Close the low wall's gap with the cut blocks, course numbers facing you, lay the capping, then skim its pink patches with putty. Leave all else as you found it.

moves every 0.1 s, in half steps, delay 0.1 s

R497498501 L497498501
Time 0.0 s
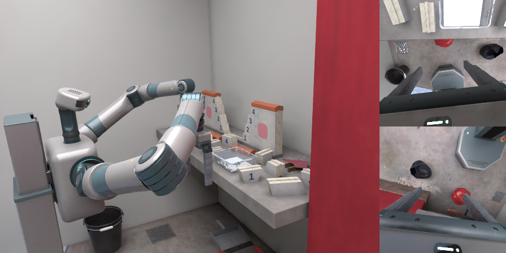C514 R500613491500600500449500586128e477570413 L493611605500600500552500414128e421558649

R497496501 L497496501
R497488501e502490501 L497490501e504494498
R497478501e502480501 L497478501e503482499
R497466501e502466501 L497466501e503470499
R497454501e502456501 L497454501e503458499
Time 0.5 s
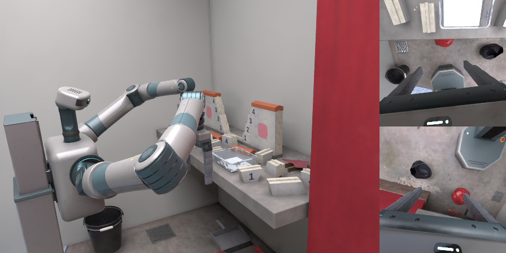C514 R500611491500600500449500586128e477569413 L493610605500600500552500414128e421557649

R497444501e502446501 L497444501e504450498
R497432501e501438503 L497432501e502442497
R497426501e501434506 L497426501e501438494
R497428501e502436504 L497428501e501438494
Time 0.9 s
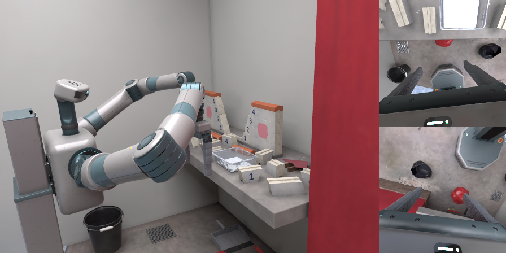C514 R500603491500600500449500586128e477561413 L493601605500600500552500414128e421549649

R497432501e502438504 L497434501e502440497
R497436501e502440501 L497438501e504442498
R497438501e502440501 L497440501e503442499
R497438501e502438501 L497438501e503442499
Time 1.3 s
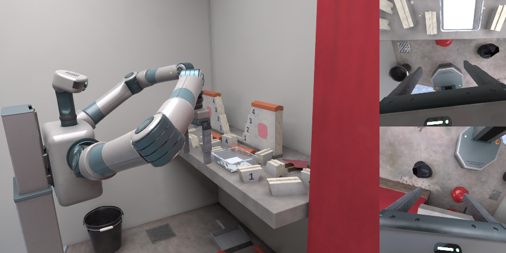C514 R500592491500600500448500586128e477551413 L493591605500600500552500414128e421539648

R497436501e502438501 L496436500e503440499
R497434501e501436503 L496434500e504440498
R497436501e502438501 L496436500e504442498
R497436501e501438503 L497436501e504442498
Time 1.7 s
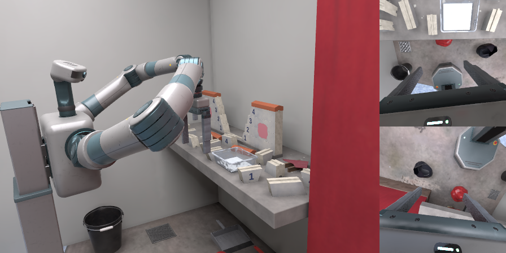C514 R500583491500600500449500586128e477542413 L493581605500600500552500414128e421530648

R497438501e503440502 L497440501e504444498
R496438502e503440502 L497438501e504442498
R496436502e503438502 L497438501e504442498
R497436501e502438501 L497436501e504440498
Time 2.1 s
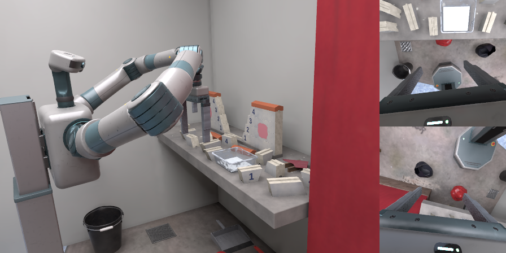C514 R500574491500600500449500586128e477533413 L493572605500600500552500414128e421521648

R496436500e502438501 L497436501e504440498
R496438500e502438501 L497438501e503440499
R497434501e502436501 L497434501e504440498
R497434501e501436503 L496434502e504440498
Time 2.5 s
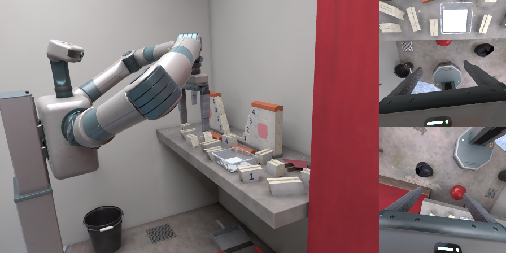C514 R500564491500600500449500586128e477523413 L493563605500600500552500414128e421511648

R497436501e501438503 L496436502e504442498
R496440502e502440501 L494440501e503444499
R496438502e503440502 L496440500e504444498
R497440501e503440502 L496442500e504444498
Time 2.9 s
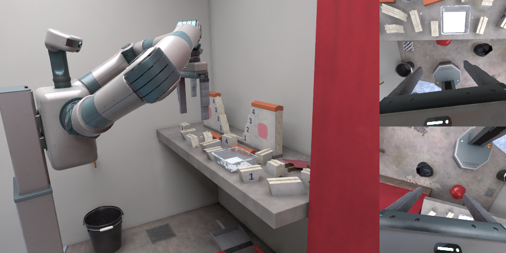C514 R500555491500600500449500586128e477514413 L493553605500600500552500414128e421502648

R497446501e502444501 L497446501e504446500
R496456500e503450499 L497456501e504452500
R496468500e503462499 L497468501e504466500
R496480500 L496480502
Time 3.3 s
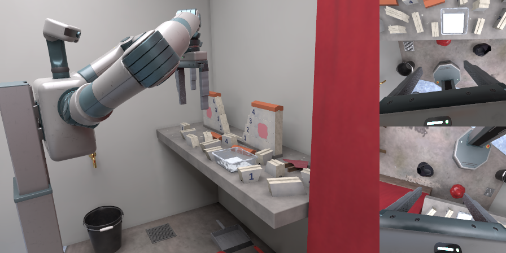C514 R500547491500600500449500586128e477505413 L493546605500600500552500414128e421493649

R497488501
hold
hold
hold
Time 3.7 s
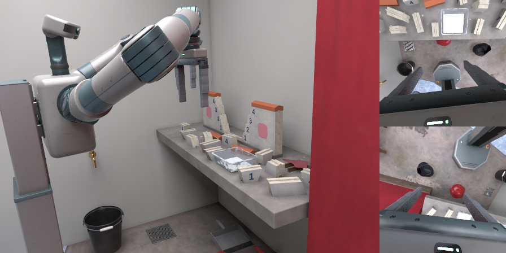C514 R500546491500600500449500586128e477503413 L493544605500600500552500414128e421491649

hold
hold
B504498495
B511495484
B520491471
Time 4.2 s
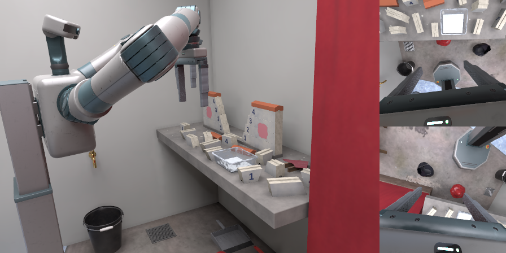C514 R500545490500600500449500586128e477503412 L494544604500600500551500414128e422491649

B529487459
B537482448
B543478438
B548476431
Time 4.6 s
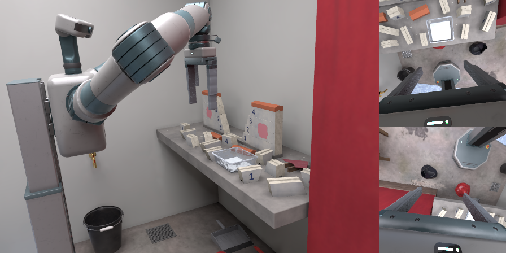C514 R508546474500600500461500592128e476503402 L517544588500600500539500408128e447491642

B551474425
B554472421
B555471419
B555472420
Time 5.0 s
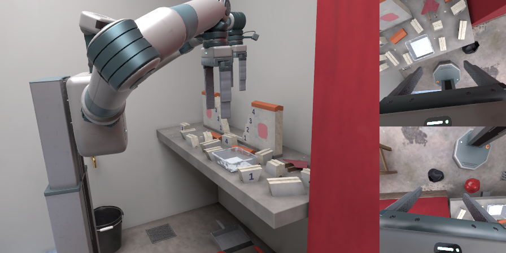C514 R517546444500600500482500598128e470503381 L551544554500600500518500402128e493491623

B552473422
B549474427
B545476433
B540480442
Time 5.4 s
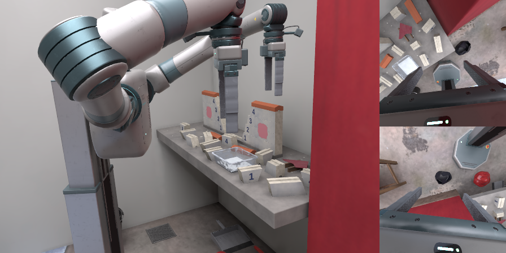C514 R519546412499600500504500600128e459503361 L576544512500600500496500400128e535491592

B533484452
B525488463
B517493475
B508497488
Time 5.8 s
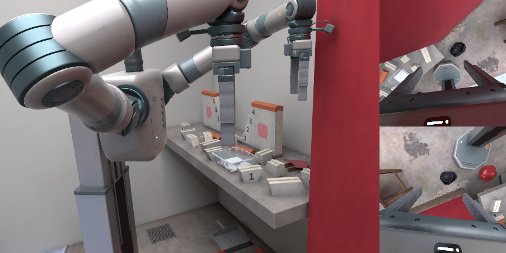C514 R517546394500600501517500599128e449503350 L586544485500600501483500401128e558490568

hold
hold
hold
hold
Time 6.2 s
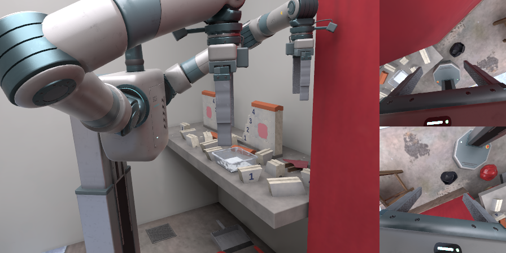C514 R516545393500600500518500598128e448502349 L586544484500600500482500402128e561490564

hold
L500500500
hold
hold
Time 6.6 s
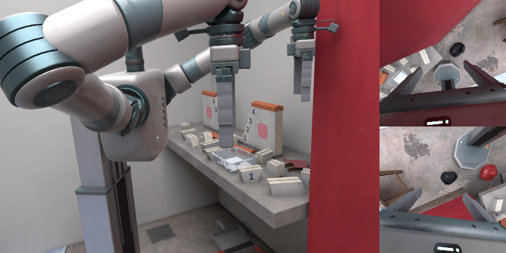C514 R517546392500600500518500598128e448503349 L587544483500600500482500402128e561491563

hold
hold
hold
R503510495500520500500e509516494 L491498518500498500460
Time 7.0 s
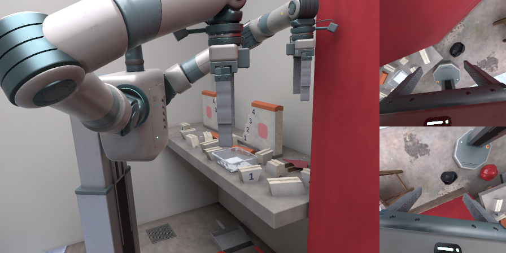C514 R516546393500600500518500598128e448503349 L587544483500600500482500402128e561491564

R507524485500544500500e513538487 L482496540500496500460
R513544472500580500500e511552483 L466494580500492500460
R520562461500608500500e503552483 L453494612500488500477
R523574453500628500500e498552485 L448496635497482501500
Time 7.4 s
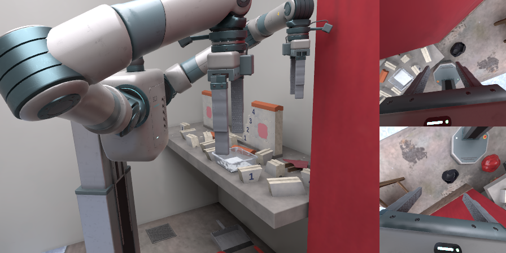C514 R518550390500600500541500591128e449506347 L584544489500600500485500401067e561490569

R525580449498638499460e498554485 L454504641497476501500
R524582447498642499460 L485528632497464501500
R525582445498642499460 L524556619499452502500
R528584444500642500478 L560582608499440502500
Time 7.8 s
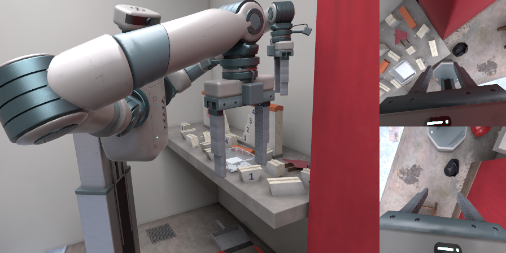C514 R522562382500600500591500542080e449515345 L579545510501600499498499400066e558490590

R528584444500644500500e497530493 L582598603499432502500e501556578
R527584446500644500500e500526496 L592606602498426499500
R524580447498644499500e498520496 L593610603498424499500
R524580447498644499500 L595608604499424497500
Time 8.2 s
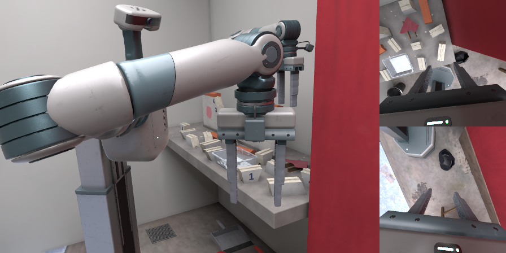C514 R527575373499600501595501468067e448521344 L591560525500600498533498406066e558498604

R525580445498644499500 L595610604498424499500
R527582446498644499500 L596610603498426496500
R527584446498644499500e517512499 L598610604498424496500
R527584446498642499500e519504500 L598610604498424496500
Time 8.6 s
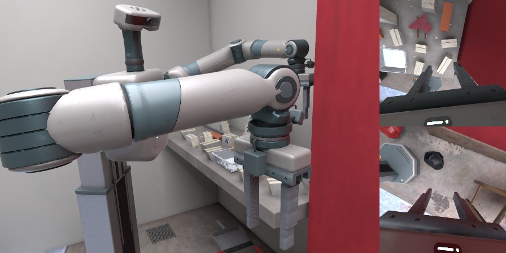C514 R531588365499600501547501412067e448524343 L605577540502600497567497426066e558507613

R525582445498642499500 L597610605499424497500
R525580445498644499500 L597610605499424497500
R525582445498644499500 L595610604500426496500
R524580447498640499500 L594606602500426496500e513558499
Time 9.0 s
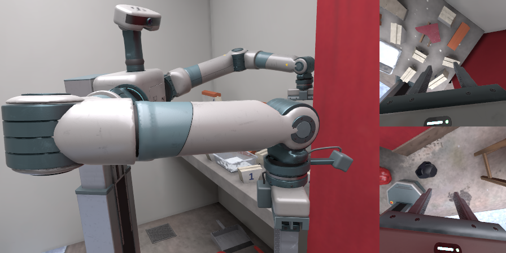C514 R535601356500600501474500404067e451525343 L620594556503600498591496459066e558517618

R523578448498636499500 L591604600500428496500e516554489
R523576448498636499500e537512502 L592602598500428496500
R526578448498638499500e547510504 L594604599501428494500
R527578446498638499500e550522503 L594604599501428494500
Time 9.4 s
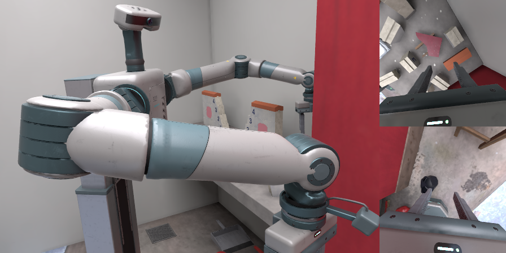C514 R539613348500600500416500446067e455527343 L635610571505600500600495496066e560525617

R527578446498638499500e552522504 L591600595501432494500
R523570453498624499500e546532503 L577586581500442496500
R517558461498602499500e534534502 L558566562500454496500
R510538476498570499500e521532501 L537540539500470496500
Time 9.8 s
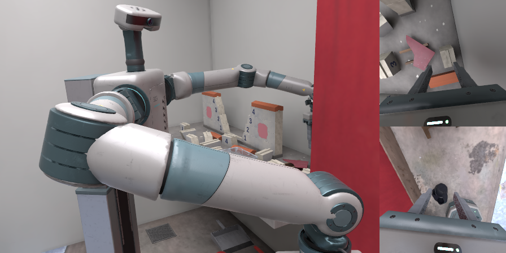C514 R543625340499600500401499512067e462530344 L648626585506600502595494530066e564536611

R504520486498540499500e513520501 L518520521
hold
hold
hold
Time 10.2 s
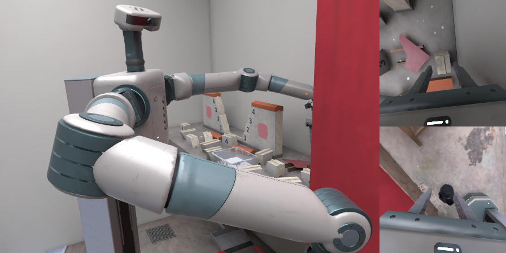C514 R544629337500600500406500535067e463534344 L651629589507600503592492540066e566541607

hold
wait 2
L497496501
R495494504 L496496502
L496496502
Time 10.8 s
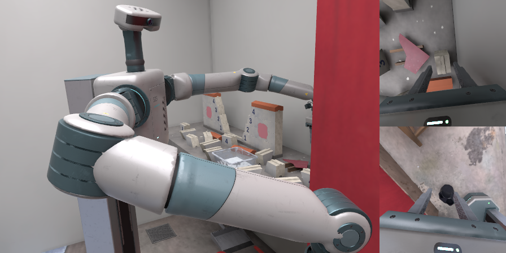C514 R545629337500600500406500535067e464534344 L651629589507600503592492539066e566541607

hold
hold
hold
R499498502 L502510501
L506526501
